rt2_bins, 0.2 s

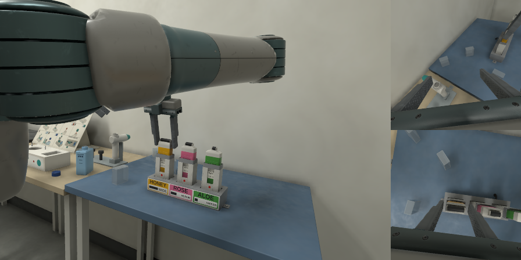R 603 -96 961, 24 -1 -97, -6 -100 0, 66. L 694 286 1036, 44 -63 -64, -82 -57 1, 128. Base. Camera -88 -473 1130, 92 35 -14, 37 -93 7

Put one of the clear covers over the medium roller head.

0 128 128 144 128 128 128 100 128 143 128 129 126 128 0 128 128 128
